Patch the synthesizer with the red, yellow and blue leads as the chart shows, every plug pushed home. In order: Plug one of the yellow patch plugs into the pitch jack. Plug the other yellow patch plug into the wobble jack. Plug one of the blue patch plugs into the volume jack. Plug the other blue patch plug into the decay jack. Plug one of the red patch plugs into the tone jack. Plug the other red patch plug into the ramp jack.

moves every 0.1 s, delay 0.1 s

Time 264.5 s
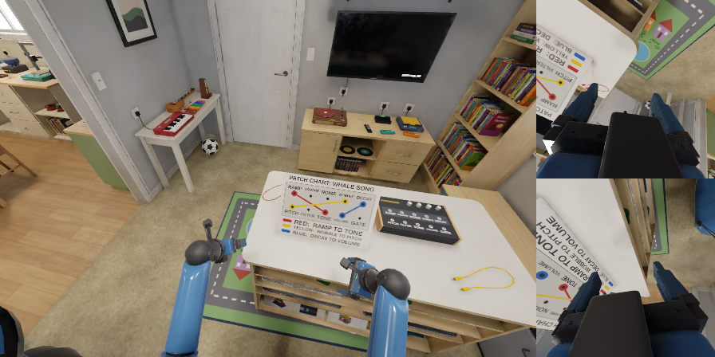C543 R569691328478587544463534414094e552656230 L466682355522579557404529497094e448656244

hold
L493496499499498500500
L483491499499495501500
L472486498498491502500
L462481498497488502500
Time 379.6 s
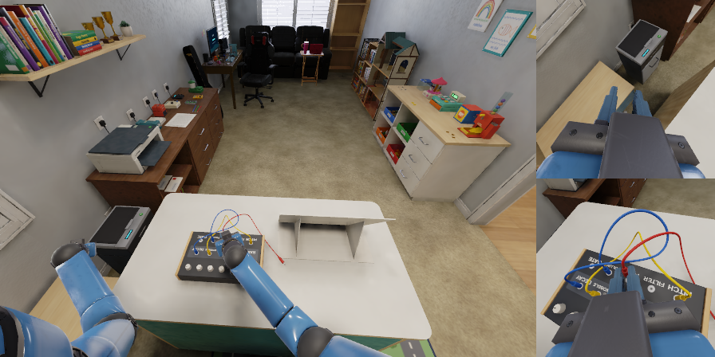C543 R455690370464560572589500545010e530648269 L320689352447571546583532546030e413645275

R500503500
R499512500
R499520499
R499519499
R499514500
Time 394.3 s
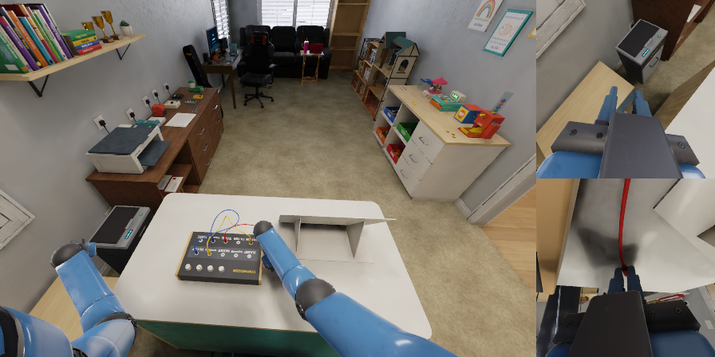C543 R518713335536585462575498567011e530636291 L320690352447571546583532546030e413645274

R484483502513496510500
R485484504513496512500
R485486507512497514500
R486488508512497515500
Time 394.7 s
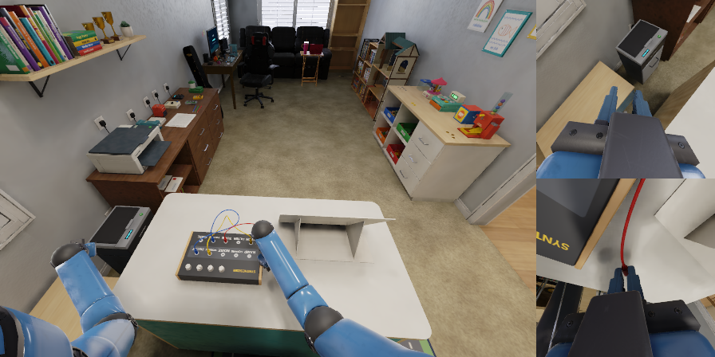C543 R512706337526594479571496570011e535646279 L320689353447571546583532546030e413645275

R487488507512497515500
R487487507512498515500
R487486507512498515500
R487487506512498515500
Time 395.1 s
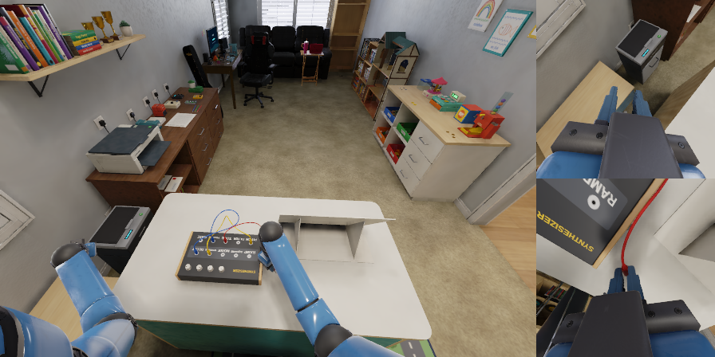C543 R505699340501600500569499573011e540650270 L320690352447571546583532546030e413645275

R487488506512498515500
R487488506512498514500
R487489506511498514500
R486490507511497515500
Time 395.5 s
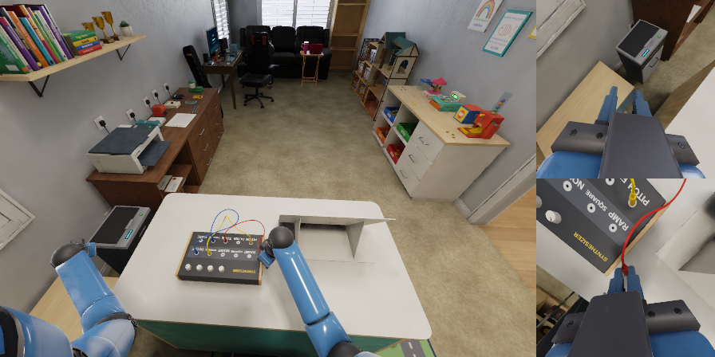C543 R499693343479596518566500575011e545654263 L320689352447571546583532546030e413645275

R485490507512498515500
R485491506512498515500
R486492506512498515500
R486492507513499515500
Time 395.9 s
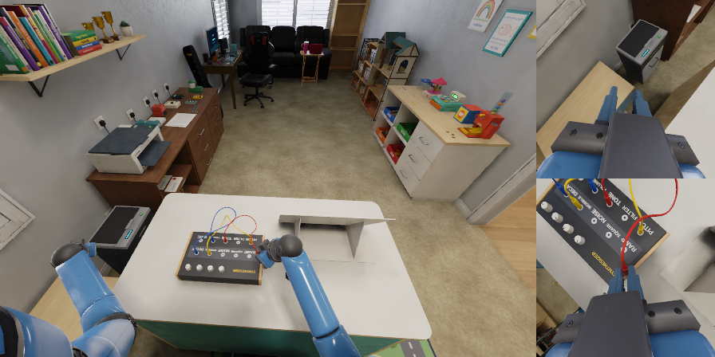C543 R492688346457584533563502578011e549655256 L320690352447571546583532546030e413645275

R485493508513499515500
R485495509512499515500
R486500512512500515500
R487504513512500514500
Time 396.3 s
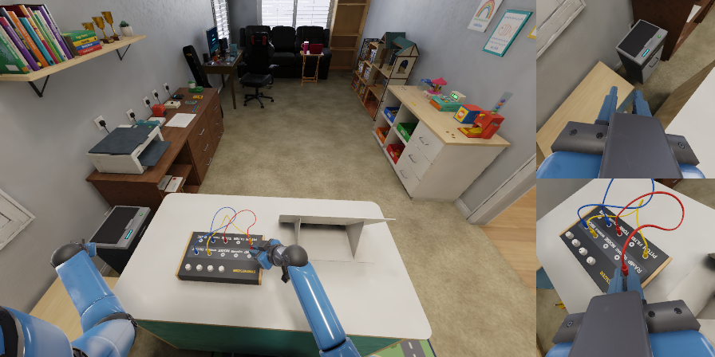C543 R486685350440565546562501579011e551657250 L320689352447571546583532546030e413645275

R492512510509500509500
R497519505504501504500
R500515501
hold
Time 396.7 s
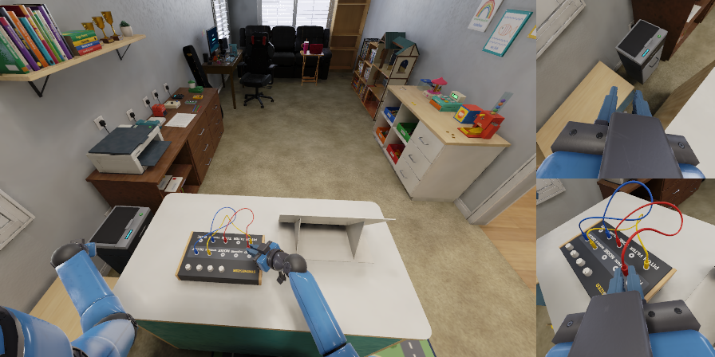C543 R483690354433552553562500578011e552657248 L320690352447571546583532546030e413645275

R500502499500500500500
hold
hold
hold
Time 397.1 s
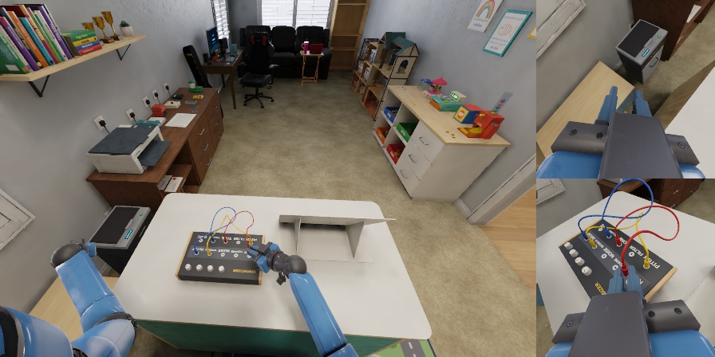C543 R483691353433552553562500578011e552657248 L320689352447571546583532546030e413645275

hold
hold
hold
hold
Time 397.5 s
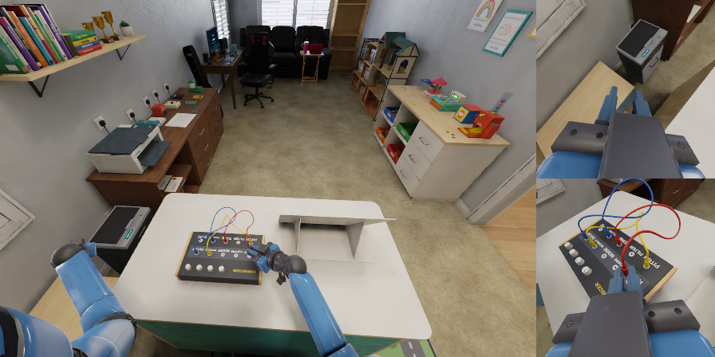C543 R483691353433552553562500578011e552657248 L320690352447571546583532546030e413645275

hold
hold
R500503500
R500511500
R500519500
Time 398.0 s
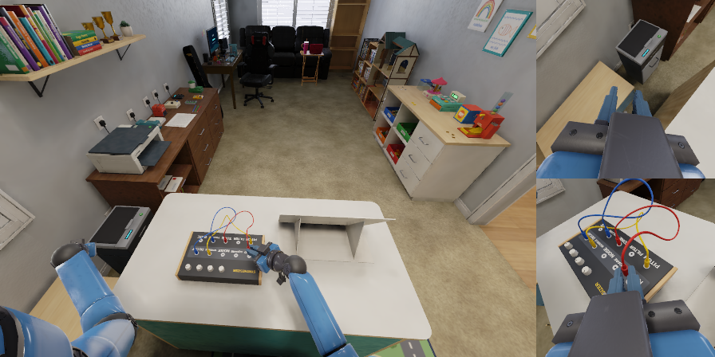C543 R483691353433552553562500578011e552657248 L320690352447571546583532546030e413645275

R500518500
R501514500
R500510500
R500508500
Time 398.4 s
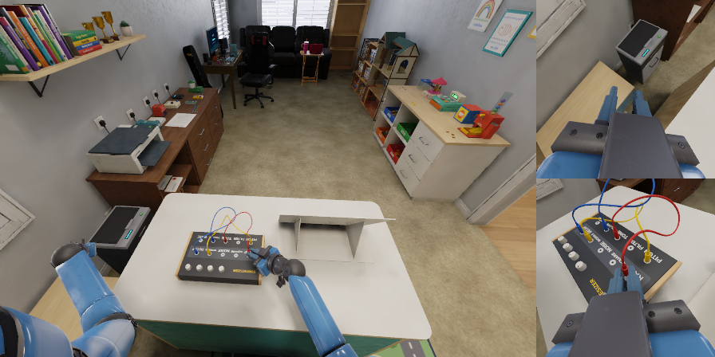C543 R483698353433552553562500578011e552657249 L320690352447571546583532546030e413645275

R500507500
R500506500
hold
R501505500
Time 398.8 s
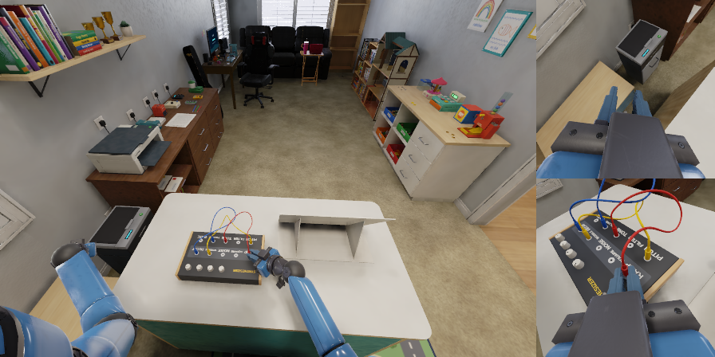C543 R483700354433551554562500578011e552657250 L320689352447571546583532546030e413645275

hold
hold
R500509500
R500513500
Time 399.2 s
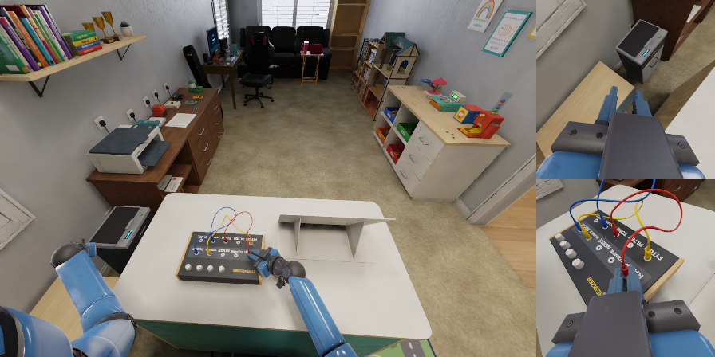C543 R483700354433551554562500578011e552657250 L320690352447571546583532546030e413645275

R501513500499500498500
R501514499497500496500
R500514499495500495500
R500513499494500494500
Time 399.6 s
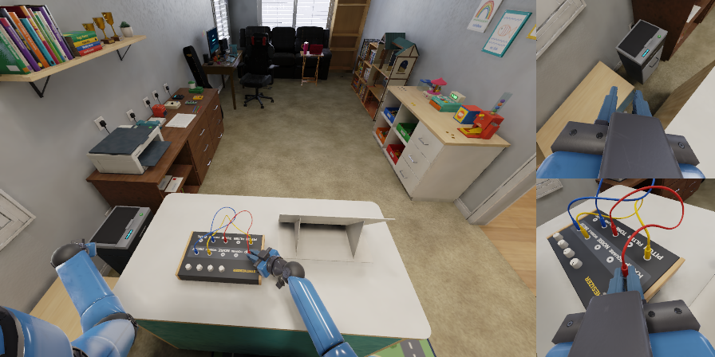C543 R482702355433551554563499578011e551657251 L320689353447571546583532546030e413645276

R500506500
R500500500499499499500
hold
R500499500500500500500
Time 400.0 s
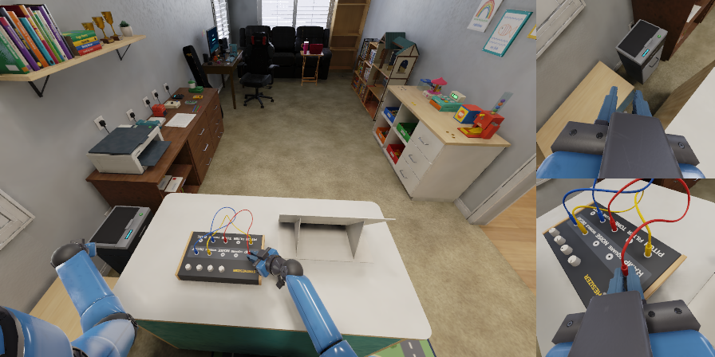C543 R483703354435556552562500578011e551656251 L320690352447571546583532546030e413645275

hold
hold
R500499500500500500519
hold
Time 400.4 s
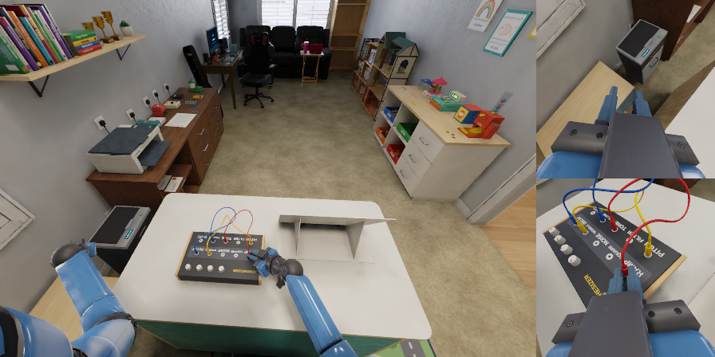C543 R483703354435556551562500578011e551656251 L320689352447571546583532546030e413645275

hold
hold
hold
hold
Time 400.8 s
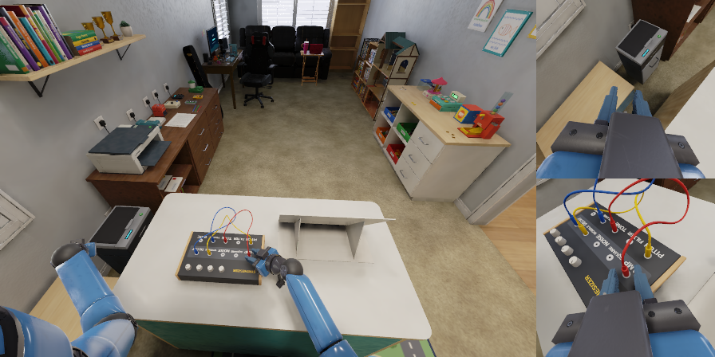C543 R483702354435556551562500578030e551656251 L320689352447571546583532546030e413645275

hold
R500502500
hold
hold
R509497493
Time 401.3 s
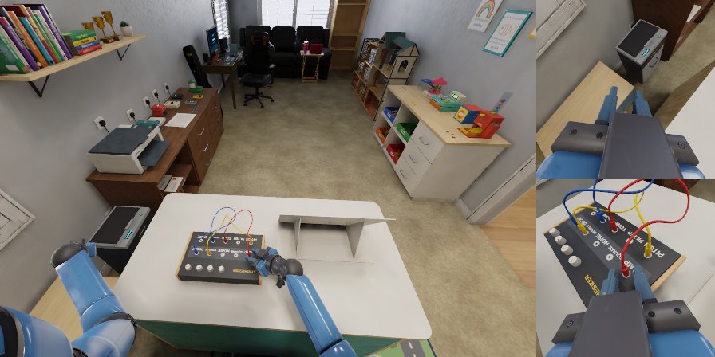C543 R483702354435556551562500578030e551656251 L320690352447571546583532546030e413645275

R519490485
R525478480500501498500
R525467479501502495500
R519459483501503490500
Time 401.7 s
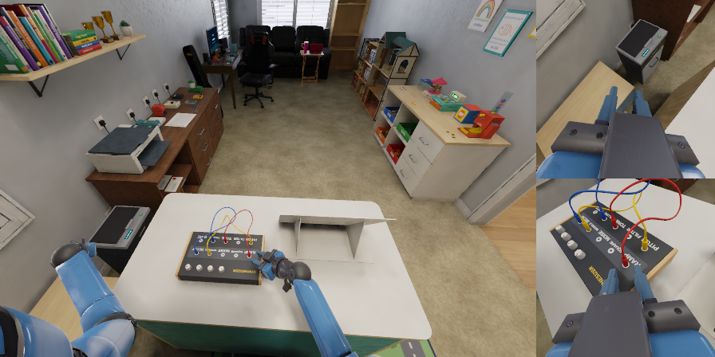C543 R490697348436557552563499578030e555657243 L320690352447571546583532546030e413645275

R511454489500505487500
R503451497501507486500
R497453503501507486500
R495461504501506489500
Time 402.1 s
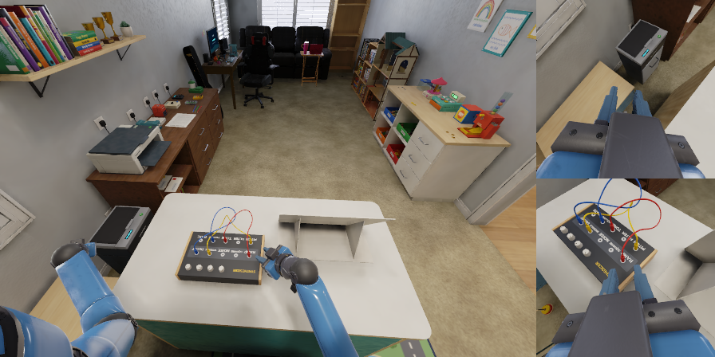C543 R495679343449565555566489574030e556657239 L320689353447571546583532546030e413645275

R496473503501505493500
R498487501501503496500
hold
hold
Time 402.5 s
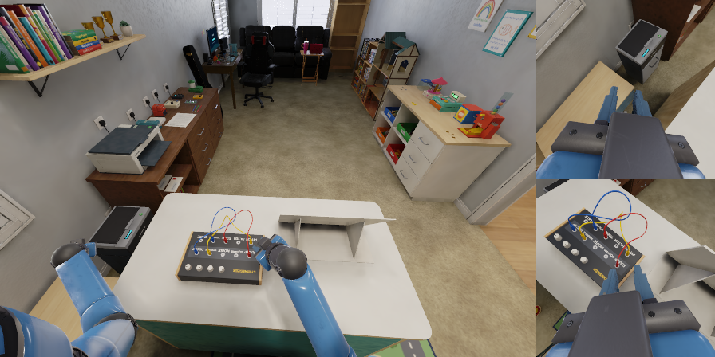C543 R494664344464571561570477568030e552657246 L320690352447571546583532546030e413645275

hold
hold
hold
hold
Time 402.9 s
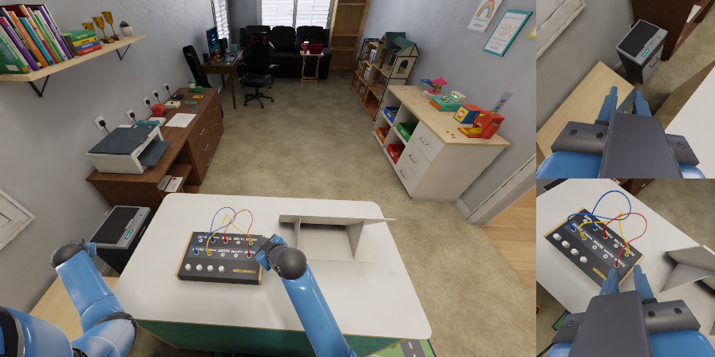C543 R494664344464571561570477568030e552657246 L320689352447571546583532546030e413645275

hold
hold
hold
hold
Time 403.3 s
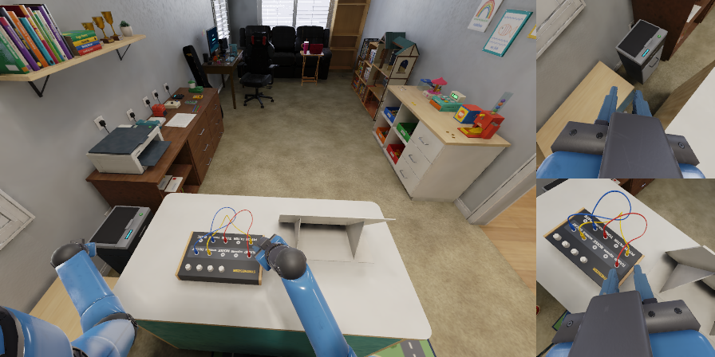C543 R494664344464571561570477568030e552657246 L320690352447571546583532546030e413645275

hold
hold
hold
hold
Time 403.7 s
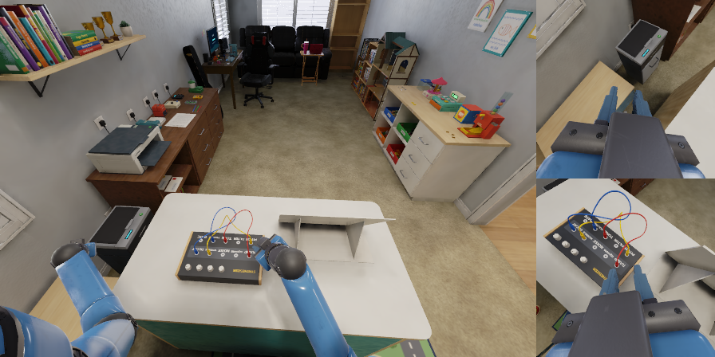C543 R494664344464571561570477568030e552657246 L320689352447571546583532546030e413645275

done
